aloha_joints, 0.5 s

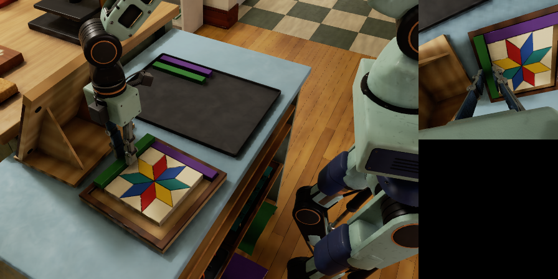R joints 5 56 28 85 -33 47 -34, 582 133 59, 0 -1 -100, -94 35 -1, 23. Torso joints 405. Base. Camera 253 678 689, 17 -70 -70, -97 -23 0
[0.079, 0.975, 0.485, 1.490, -0.567, 0.818, -0.592, 0.16, 0.405, 0.000, 0.000, 0.000]

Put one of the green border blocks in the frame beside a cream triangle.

[0.076, 0.977, 0.479, 1.504, -0.571, 0.801, -0.584, 0.13, 0.405, 0.000, 0.000, 0.000]
